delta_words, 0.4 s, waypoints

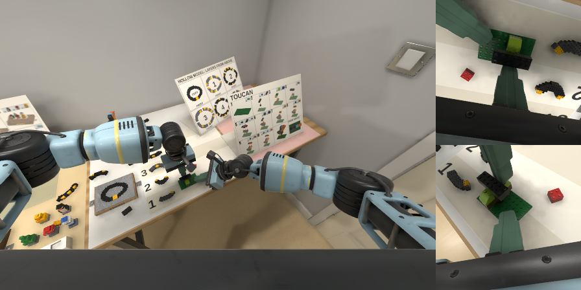R -83 568 323, -79 60 10, 12 0 99, 0. L -142 541 335, -1 100 0, -88 -1 -48, 0. Base. Head 0 48. Camera 587, 0 74 67, 100 0 0

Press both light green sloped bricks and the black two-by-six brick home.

R right 1 down 6 near 1 tipright 1 L up 14 away 1 open 1 B500500500
